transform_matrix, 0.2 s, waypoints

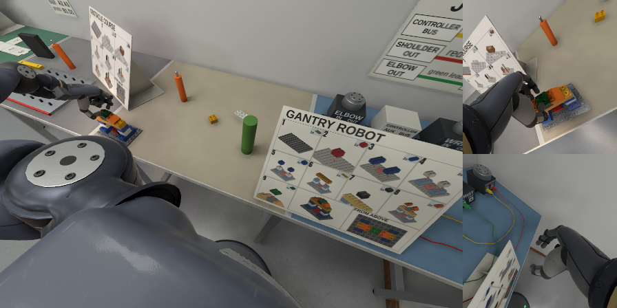R 483 -261 326, -2 -1 -100, 20 -98 0, 46, tips 15 16 124, 23 77 125, 6 77 126, -10 40 66, -22 39 60. L 212 697 108, 0 0 -100, -98 -21 0, 12, tips 17 -29 107, 17 -68 110, 6 -44 74, -10 -40 66, -22 -39 60. Base. Head 37 56. Camera 106 40 556, 44 33 -83, 60 -80 0
right matrix: 0.979 0.201 -0.016 0.483 0.201 -0.980 -0.007 -0.261 -0.017 0.003 -1.000 0.326; gripper: 0.046; thumb: 0.015 0.016 0.124; index: 0.023 0.077 0.125; middle: 0.006 0.077 0.126; ring: -0.010 0.040 0.066; little: -0.022 0.039 0.060
left matrix: 0.206 -0.979 -0.003 0.212 -0.979 -0.206 -0.003 0.697 0.002 0.003 -1.000 0.108; gripper: 0.012; thumb: 0.017 -0.029 0.107; index: 0.017 -0.068 0.110; middle: 0.006 -0.044 0.074; ring: -0.010 -0.040 0.066; little: -0.022 -0.039 0.060
base: 0.000 0.000 0.000
head: 0.643 0.985

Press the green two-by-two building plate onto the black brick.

right matrix: 0.979 0.201 -0.016 0.484 0.201 -0.980 -0.009 -0.259 -0.018 0.005 -1.000 0.327; thumb: 0.015 0.015 0.124; middle: 0.006 0.078 0.125; ring: -0.010 0.041 0.065; little: -0.021 0.039 0.060
left matrix: 0.205 -0.979 -0.008 0.211 -0.979 -0.205 -0.002 0.693 0.001 0.008 -1.000 0.136; gripper: 0.030; thumb: 0.015 -0.013 0.108; index: 0.015 -0.079 0.109; middle: 0.006 -0.044 0.073; ring: -0.010 -0.040 0.067; little: -0.021 -0.039 0.060
head: 0.641 0.984
